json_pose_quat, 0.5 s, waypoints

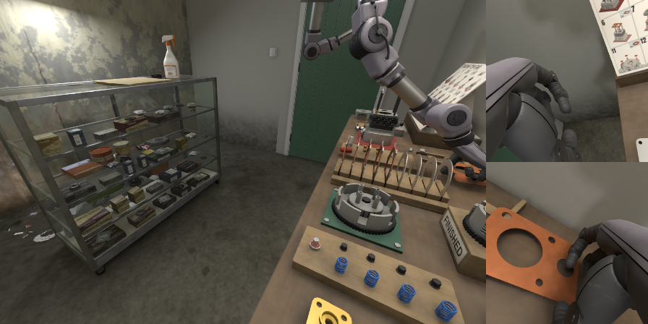R 404 -482 804, 6 9 -99, 88 -48 1, 25, tips 15 19 109, 23 74 110, 5 43 74, -11 40 66, -27 38 59. L 430 316 1120, 0 0 -100, -100 0 0, 10, tips 16 -29 108, 22 -64 110, 5 -44 74, -11 -40 66, -27 -38 59. Base. Camera -243 -1086 1143, -7 88 -46, 100 9 1
{"right": {"position": [0.404, -0.482, 0.804], "rotation": [0.022, -0.859, -0.509, -0.051], "gripper": 0.025, "thumb": [0.015, 0.019, 0.109], "index": [0.023, 0.074, 0.110], "middle": [0.005, 0.043, 0.074], "ring": [-0.011, 0.040, 0.066], "little": [-0.027, 0.038, 0.059]}, "left": {"position": [0.430, 0.316, 1.120], "rotation": [0.001, 0.707, -0.707, 0.001], "gripper": 0.010, "thumb": [0.016, -0.029, 0.108], "index": [0.022, -0.064, 0.110], "middle": [0.005, -0.044, 0.074], "ring": [-0.011, -0.040, 0.066], "little": [-0.027, -0.038, 0.059]}, "base": [0.000, 0.000, 0.000]}

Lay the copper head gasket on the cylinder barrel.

{"right": {"position": [0.404, -0.482, 0.799], "rotation": [0.022, -0.859, -0.509, -0.050], "gripper": 0.022, "thumb": [0.015, 0.022, 0.109], "index": [0.023, 0.072, 0.110], "middle": [0.005, 0.043, 0.073], "ring": [-0.011, 0.041, 0.066]}, "left": {"thumb": [0.015, -0.028, 0.108], "index": [0.023, -0.063, 0.109]}}
